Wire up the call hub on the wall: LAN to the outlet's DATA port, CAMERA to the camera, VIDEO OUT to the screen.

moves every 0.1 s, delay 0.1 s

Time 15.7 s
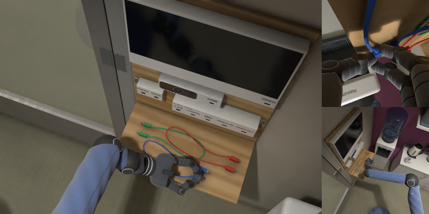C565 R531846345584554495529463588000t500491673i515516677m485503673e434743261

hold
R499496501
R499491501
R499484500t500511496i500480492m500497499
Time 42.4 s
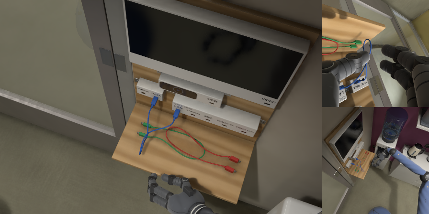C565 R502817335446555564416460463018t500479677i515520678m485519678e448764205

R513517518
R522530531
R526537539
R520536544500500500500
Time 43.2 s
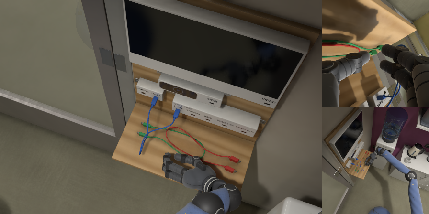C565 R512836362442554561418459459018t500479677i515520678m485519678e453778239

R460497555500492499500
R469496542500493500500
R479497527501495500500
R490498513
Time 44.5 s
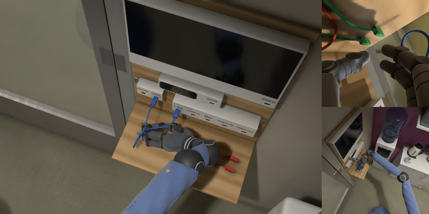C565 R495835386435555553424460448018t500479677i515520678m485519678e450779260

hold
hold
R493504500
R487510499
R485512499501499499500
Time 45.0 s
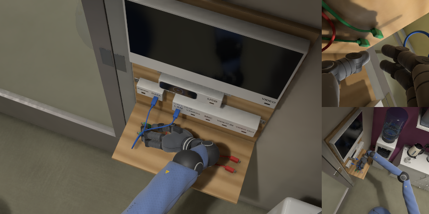C565 R493837386435555553424460449018t500479677i515520679m485519678e450779259

R487512499
R492512500
R496513501t500501500i500499500
R498512501t500504499i500496499m500498500
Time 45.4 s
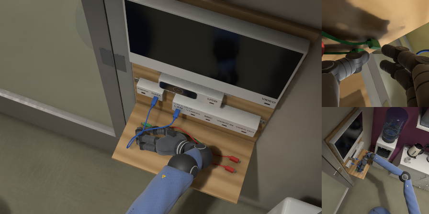C565 R489843385435555553424461447018t500479677i515520678m485519678e452781254

R499509501t500502500i500498500
R499504500t500503499i500497499
Rt500498501i500501500
Rt500503501i500495500m500496500
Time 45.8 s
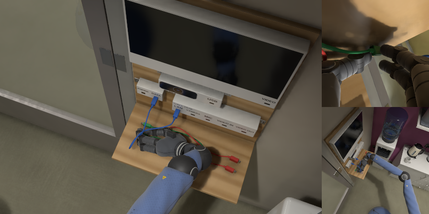C565 R489845385435554553424461447012t500483675i515517678m485518678e452782254

Rm500496500
Rt500503501m500496500
R498501501t500500501i500498500m500495500
Rt500498500i500499499
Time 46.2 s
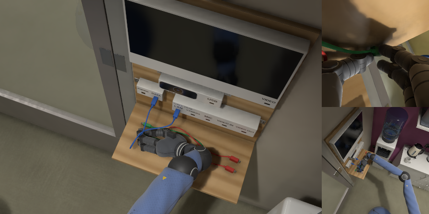C565 R489846385435554553424461447005t500486676i515514679m485514678e452782254

Rm500495500
Rm500495500
Rt500498501m500495500
Rm500495500
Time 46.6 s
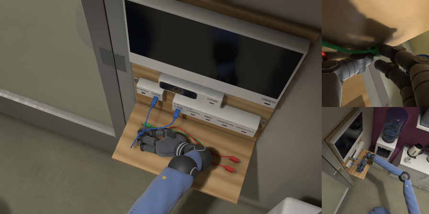C565 R489846385435554553424461447003t500486676i515515678m485507678e452782254

Ri500500501m500495500
Rt500506498i500493498m500494498
Rt500515494i500486495m500489494
Rt500522489i500480491m500485491
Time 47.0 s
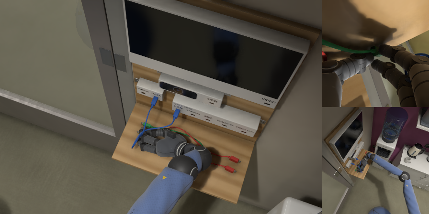C565 R489846385435554553425461447000t500489675i515514678m485502677e452782254

Ri500480491m500486492
hold
hold
R499497501
R499493500
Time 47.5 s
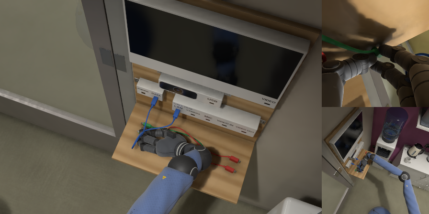C565 R489846385435554553425460447000t500492674i515514678m485501676e452782254

R503489497t500515492i500482492m500489494
R508488491t500510496i500486495m500493497
R517491481500503500500t500505499i500490497m500497499
R526494471500506500500t500505498
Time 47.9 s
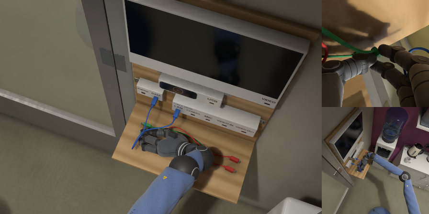C565 R492842383435555553424461448000t500491674i515514678m485501676e452780252

R536494460500507500500t500506497i500490496m500496498
R540493456500508500500t500507497m500495498
R540492457500510502500
R534491464499511505500
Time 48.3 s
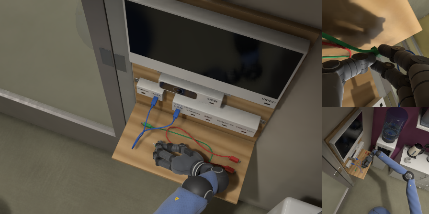C565 R508839365442554560419460457000t500490675i515513679m485501676e454780239

R524487478497513511500
R514483494495515518500
R506480506494518525500t500509496i500489495m500494497
R502479513494519529500t500511495i500487495m500493496
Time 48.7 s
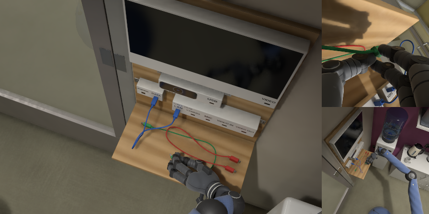C565 R517834358445548568420446473000t500490675i515513679m485501677e455784234

R501480514495519531500t500513494i500485494m500491495
R502481514496519531500t500515493i500484493m500489495
R504482513497519532500t500517491i500482492m500488494
R506483512498518532500t500519490i500480491m500486493
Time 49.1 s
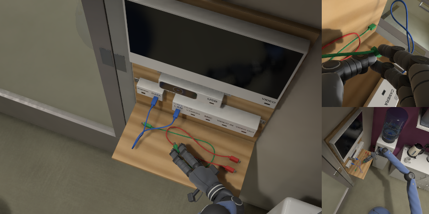C565 R519826363449530581448414499000t500491675i515513678m485500676e458798230

R507485511498517533500
R507486510499516533500
R507487509499515534500
R506487509500513535500e493560498
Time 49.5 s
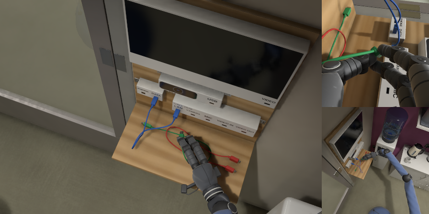C565 R523819368461511592496401510000t500491674i515513678m485500676e459821226

R503486510500511535500
R501486509500510534500
R499489507500507526500
R498493505501504517500
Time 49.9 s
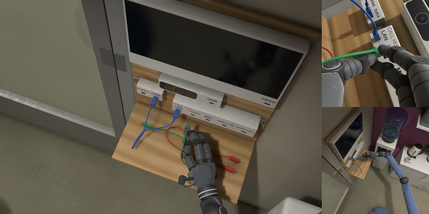C565 R526813372478495597552415508000t500491674i515513678m485500676e455848227

R498496503501502508500
Rt500514493i500484493m500491495
Rt500509496i500488495m500495497
Rt500506497i500490496m500497498
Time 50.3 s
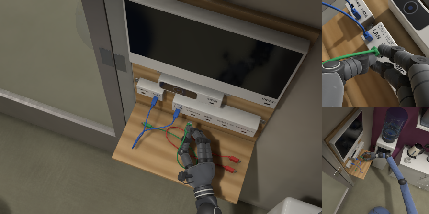C565 R526812372481493598561421506000t500491674i515513678m485500676e454851227

Rm500496498
Rt500507497
R498499502
R498499503
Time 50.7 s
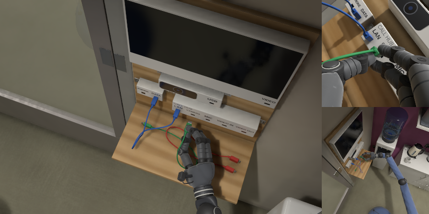C565 R526812372481492598561421506000t500490675i515513678m485501676e454851227

hold
R498498501
hold
hold
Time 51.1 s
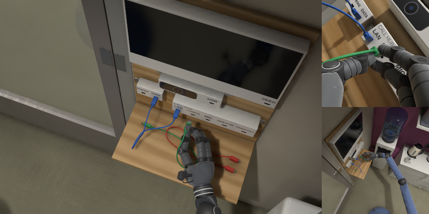C565 R526812373481492598561421506000t500490675i515513678m485501676e454851228

R502501507502501503500
R504502513503501506500
R503502514502501505500t500509497i500489496m500495498
R502499510t500507497i500490496m500496498
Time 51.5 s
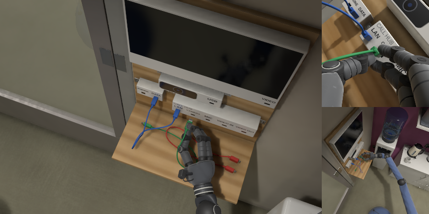C565 R527812375482489598564423504000t500490675i515513678m485501676e453853231

R501498507
R500498506t500507497m500495498
R500499506
R500500505
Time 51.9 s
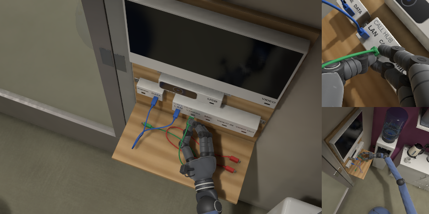C565 R528812378483488598566424503000t500490675i515513679m485501676e453853234

Rt500509496i500489495
Rt500511495i500487495m500493496
Rt500513494i500485494m500491495
Rt500515492i500484493m500489494
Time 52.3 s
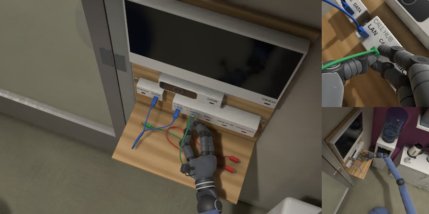C565 R528812379483488598566424502000t500490675i515513678m485500676e453853234

R499499504t500518490i500481491m500487493
R499499505t500519490i500480491m500486493
R500499507
R500499509m500487493
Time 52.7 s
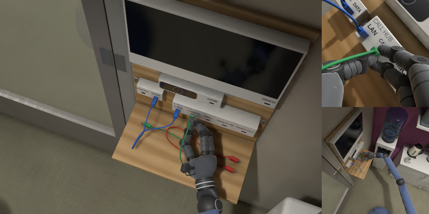C565 R528812379483488598566424502000t500491674i515513678m485499676e454852235

R500499510
R500500510
R501500510
R500500508
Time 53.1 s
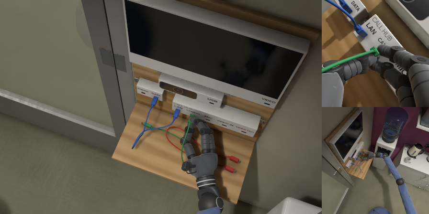C565 R529812381483488598566424502000t500491674i515512678m485499676e454851237

hold
hold
R499499504
R498499501
R497499499
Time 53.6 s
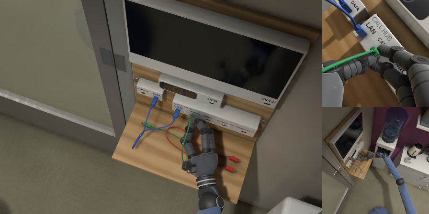C565 R529812381483488598565424502000t500491674i515512677m485499675e454851237

R497499498
hold
Rt500517492i500483493m500489495
Rt500519490i500481491m500488493
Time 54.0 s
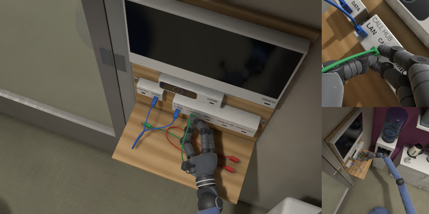C565 R529812381483488598566425502000t500491674i515512678m485499676e454852236

hold
Rm500487493
Rt500518491i500481492m500488494
R499499500t500509495i500489495m500498497
Rt500496500i500500499m500512501
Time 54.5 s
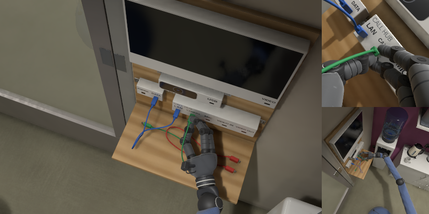C565 R529812381483488598566425502000t500491675i515513678m485499676e454852236

Rt500489502i500506500m500518502
Rt500488502i500507500
Rt500489502i500506500m500515503
Rt500496501i500503500m500513503
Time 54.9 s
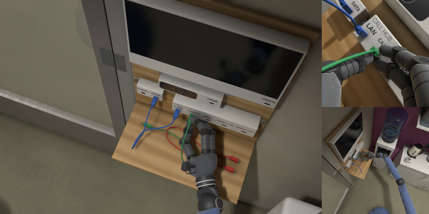C565 R529812380483488598566425502008t500483676i515517678m485510676e454852235

Rm500512503
Rt500501500i500499500m500513503
Rt500501500m500513504
R500499501m500513504
R502499499t500501500m500513504
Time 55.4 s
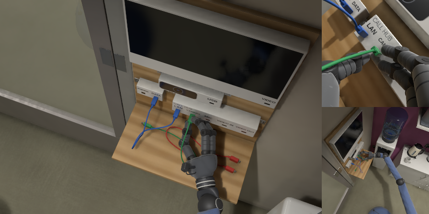C565 R529812380483488598566425502016t500479677i515519678m485516676e454852235

R505499495m500513504
R506499490m500512504
R507500483
R507500478500499496500t500499500i500502500m500499500
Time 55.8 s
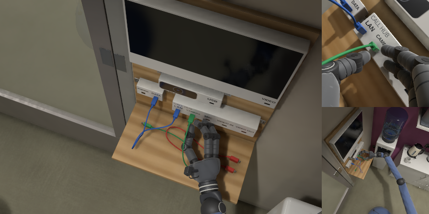C565 R532813375483488598566425502022t500480677i515519678m485529681e454850233

R506501477499497486500m500493498
R506501477498496475500m500492498
R504501476497494468500t500499500m500494498
R503503472496493465500
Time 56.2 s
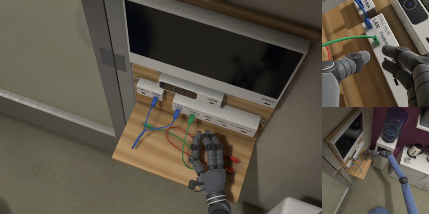C565 R534814366477495597544410506020t500479677i515521678m485523679e456841227

R500505471496493465500
R496508470495492465500
R491510472494491465500
R488510473494490465500
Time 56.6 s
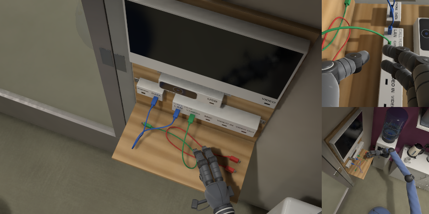C565 R534818353469515594492401513020t500478677i515521678m485521678e459819218

R484514475495489465500e495458472
R480516477495488465500
R477518482496487467500
R475519490497485467500
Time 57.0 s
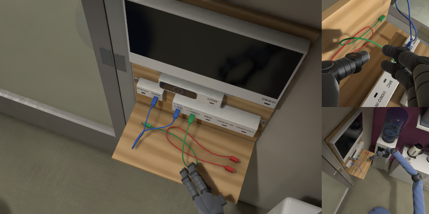C565 R526826341468539586437424511020t500478677i515521678m485521678e456799201

R475520503499484468500
R476517513500484471500
R482513517500487479500
R489506515501491487500
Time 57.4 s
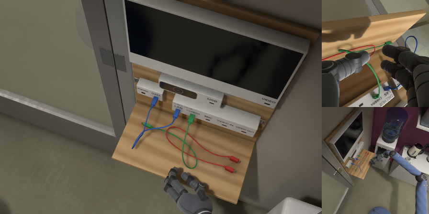C565 R517834344469552580412453496020t500478677i515521678m485521678e454791198

R495502508
R498500502500499499500
hold
hold
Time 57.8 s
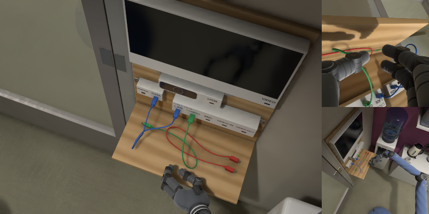C565 R515835346468554578409460490020t500478677i515521678m485521678e454789201

R489500504499504498500
R478501507499509496500
R468502515499513494500
R465504527499515493500
